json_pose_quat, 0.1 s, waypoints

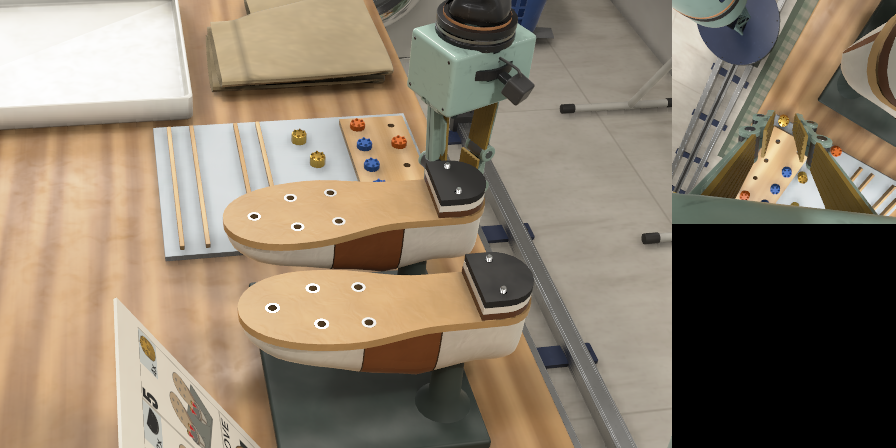R 439 -223 924, 0 0 -100, 93 37 0, 33. Base. Camera 818 810 1737, -17 -77 -62, -98 18 5
{"arm": {"position": [0.439, -0.223, 0.924], "rotation": [0.001, 0.559, 0.829, 0.002], "gripper": 0.033}, "base": [0.000, 0.000, 0.000]}

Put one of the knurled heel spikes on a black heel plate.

{"arm": {"position": [0.438, -0.223, 0.907], "rotation": [0.003, 0.560, 0.829, 0.000]}, "base": [0.000, 0.001, 0.000]}
